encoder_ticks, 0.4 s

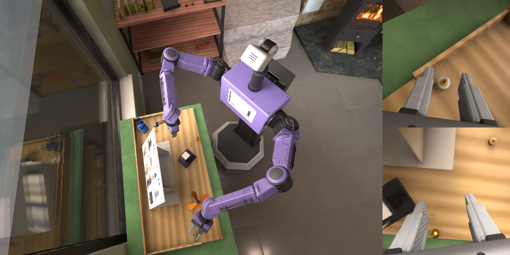R joints 121 46 67 109 70 99 42, 501 -180 181, 16 -6 -98, -24 -97 2, 52. L joints 111 34 44 72 61 43 59, 752 318 108, 70 17 -70, 23 -97 0, 36. Torso joints 748. Base. Camera 633 308 1314, -19 -35 -92, -76 64 -9
3429,2567,2816,3284,2847,3175,2528,52,3314,2432,2552,2866,2741,2537,2714,36,748,0,0,2048

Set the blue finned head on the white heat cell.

3525,2749,2704,3290,2731,3268,2583,52,3314,2431,2553,2865,2741,2537,2713,36,748,0,0,2048
